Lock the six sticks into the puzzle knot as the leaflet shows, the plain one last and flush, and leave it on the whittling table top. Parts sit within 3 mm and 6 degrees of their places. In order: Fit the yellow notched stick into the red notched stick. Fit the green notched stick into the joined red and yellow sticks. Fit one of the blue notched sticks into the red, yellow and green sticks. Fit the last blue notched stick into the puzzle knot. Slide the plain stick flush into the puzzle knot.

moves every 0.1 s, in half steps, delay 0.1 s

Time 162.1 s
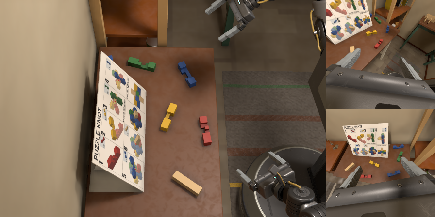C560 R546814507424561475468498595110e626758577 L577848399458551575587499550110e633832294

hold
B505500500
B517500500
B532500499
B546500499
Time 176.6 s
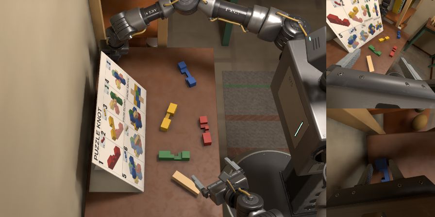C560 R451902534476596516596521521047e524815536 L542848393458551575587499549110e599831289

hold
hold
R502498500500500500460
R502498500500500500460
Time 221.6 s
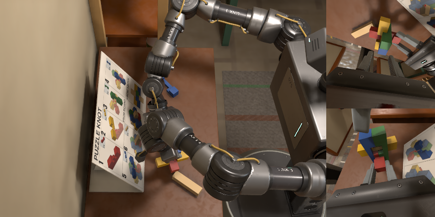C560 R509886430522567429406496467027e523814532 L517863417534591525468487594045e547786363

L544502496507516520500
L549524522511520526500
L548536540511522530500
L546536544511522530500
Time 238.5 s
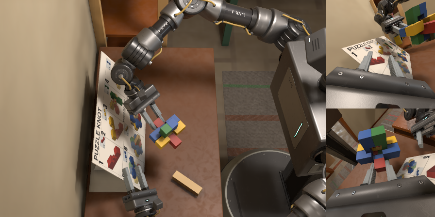C560 R502856435552567447428501430027e524792514 L481860398466479592569561539046e564849317

L512520491494490462500
L516520493494490464500
L520524493492490462500
L524524495492488462500
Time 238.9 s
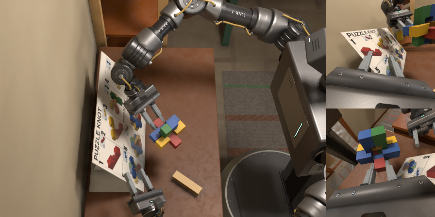C560 R502856435552567447428501430027e524792514 L483864396455492589579543544046e569843310

L528524495490488464500
L534528496488488465500
L540528496486490465500
L544528498484490465500
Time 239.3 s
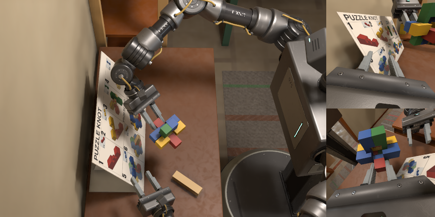C560 R502856435552567447428501430027e524792514 L488870395448510585584524549046e574836304

L548528498482488465500
L552530498482486467500
L558532499481486469500
L560532499481486469500
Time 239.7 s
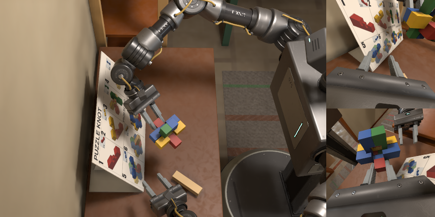C560 R502856435552567447428501430027e524792514 L498876395446533577583509554046e578829300

L564530501479486469500
L566532501479484471500
L570532501477482471500
L572532501477482473500
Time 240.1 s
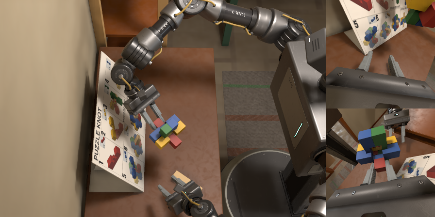C560 R502856435552567447428501430027e524792514 L511882394447554565578500563046e579823299

L574532503477482473500e465450530
L576532502477480475500
L574530501475480475500
L572528501477480477500
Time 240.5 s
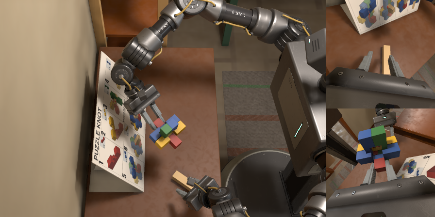C560 R503856435552567447428501430027e525793514 L526889394451573548568498573046e573814304

L556522501481484483500
L540516500487488489500
L522510499
L508504500498498496500
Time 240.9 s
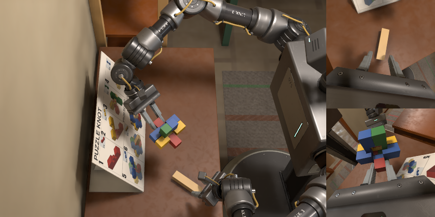C560 R502856435552567447428501430027e525793514 L538894394456584533559500581046e563805316

hold
hold
hold
hold
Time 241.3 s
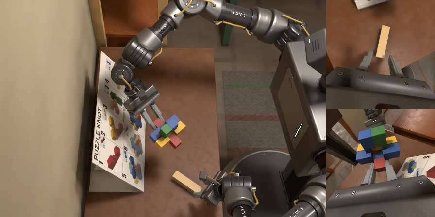C560 R502856435552567447428501430027e525793514 L539894394457585531558500581046e562804318

hold
L500514502
L496528504
L494540506498500500500
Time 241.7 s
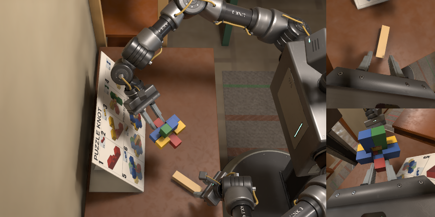C560 R503856435552567447428501430027e525793514 L539895394457585531559500581046e561805318

L490540506
L492538506
L492530504e496530500
L498518502e498518500
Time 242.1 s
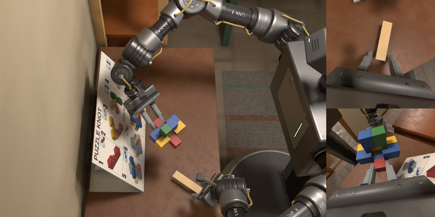C560 R502856435552567447428501430027e525793514 L537903396457585531559500581046e559813319

Le498508500
hold
L500498500500500502460
L500500500500500502460
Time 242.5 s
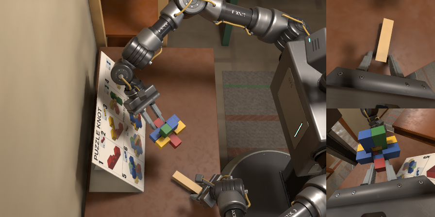C560 R502856435552567447428501430027e524792514 L536905396457585531559501581046e558815319

L500500500500500500460
L500500500500500500468
hold
hold
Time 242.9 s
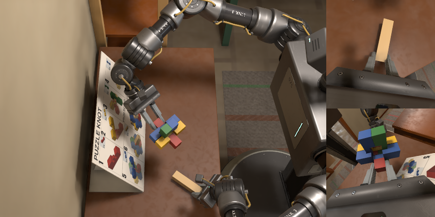C560 R502856435552567447428501430027e524792514 L536905396456585531559501581026e559816319

hold
hold
L502482500
L504464498
R502502504 L506446496500502498500e506436506
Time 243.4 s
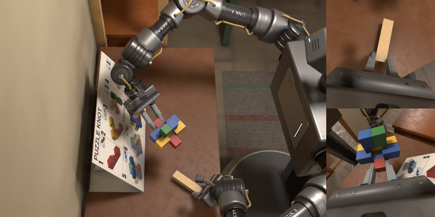C560 R502856435552567447428501430027e524792514 L537903396456585531559501581026e559815319

R506508508498502500500 L506444492498504496500
R513526517496508498500 L505458486496506494500
R521546527496512498500 L503482482496510490500
R528568537494516496500 L503498476493518484500
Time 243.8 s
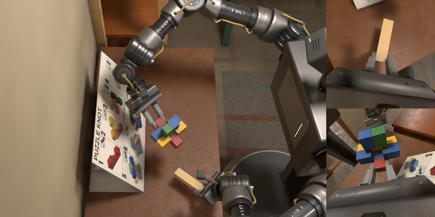C560 R504860437551566445426500433027e524794517 L538894393460586530561501579026e561803318

R534580540492520496500 L503502472491522482500
R540590538492524494500 L505496474491526484500
R543590526492526494500 L507484486493528488500
R544588502490528494500 L504464506496532498500
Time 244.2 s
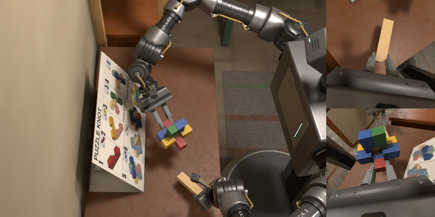C560 R511877444543562435417499444027e525806534 L538894388475592531573497568026e566801314

R543586480488532495500 L503448524498532504500
R533570472490526494500 L500454536500526508500
R521554475492518496500 L496470536500518506500e489474525
R509536484496510498500 L493488528
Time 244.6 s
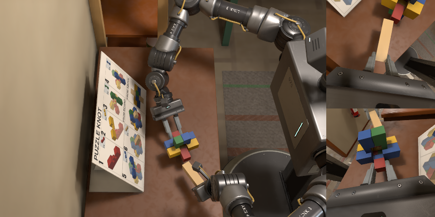C560 R519893441532556424408499461027e527823544 L539885393479592534585500552026e567795315

R504528494 L493502520502502502500
R500516500 L495508514502500502500
R500512500 L497508512
R500506498 L496506510
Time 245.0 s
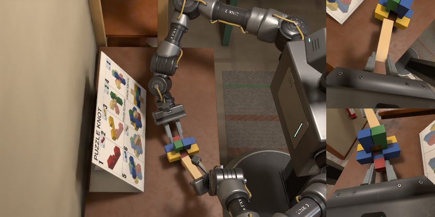C560 R519898439530555422407499464027e527828544 L537885397479591535587501550026e564794319

R496506498 L496508510
R494506496 L496508510
R492506496 L496508510
hold
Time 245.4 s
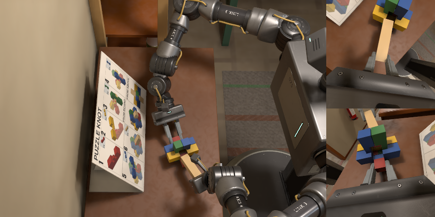C560 R519898439530554422407500464027e527829544 L537887400479591535587501550026e562795321

L498502502
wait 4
L498500498
hold
L498502498
hold
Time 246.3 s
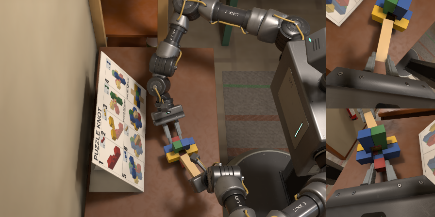C560 R519898439530554422407500464027e527829543 L536887400479591535587501550026e561795322

hold
hold
L498498502
L498494504498500500500
L496492508496500500500
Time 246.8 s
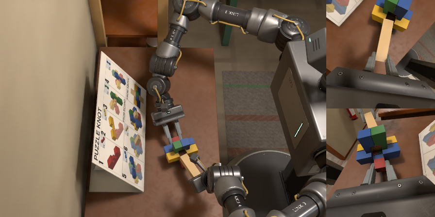C560 R518898439530554422407500464027e527829543 L536887400479591535587501550026e561796322

L496494510
L496500510
L496502508
L500504508
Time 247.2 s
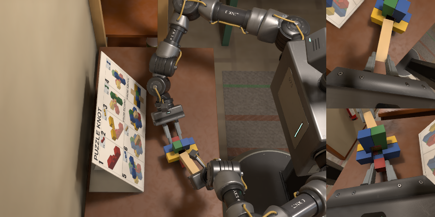C560 R518898439530554421407500464027e527829543 L536887402479592533587502550026e559794325

L504502506
L506502504
hold
L498502502500504498500
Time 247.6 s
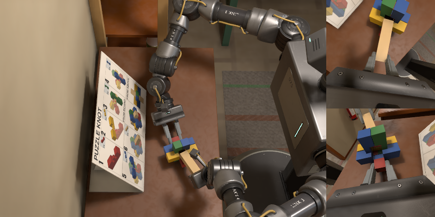C560 R518898439530554421407500464027e527829543 L536887403478592533586502550026e559794326

L492502500500510498500
L490502500500514498500
L490502498502514498500
L490502498502514498500
